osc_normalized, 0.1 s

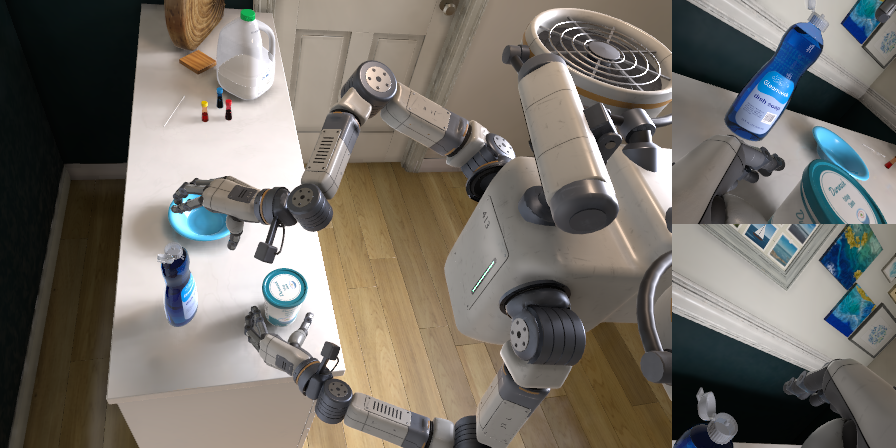R 582 -64 294, 41 -16 -90, 83 -35 44, 96, tips 15 -13 122, 21 103 125, 4 108 124, -12 108 121, -27 103 103. L 430 -7 77, -4 -95 -31, -100 5 0, 96, tips 15 13 123, 21 -103 125, 4 -107 125, -13 -107 122, -28 -102 104. Camera 491 500 1013, -16 -62 -77, -99 5 16

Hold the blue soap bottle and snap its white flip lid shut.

[0.066, 0.085, 0.050, -0.034, -0.057, 0.022, -1.00, 0.000, 0.000, 0.000, 0.000, 0.000, 0.000, 0.000, 0.000, 0.000, 0.000, 0.000, 0.000, 0.000, 0.000, 0.000, 0.097, 0.044, 0.045, 0.048, 0.012, 0.036, -1.00, 0.000, 0.000, 0.000, 0.000, 0.000, 0.000, 0.000, 0.000, 0.000, 0.000, 0.000, 0.000, 0.000, 0.000, 0.000]
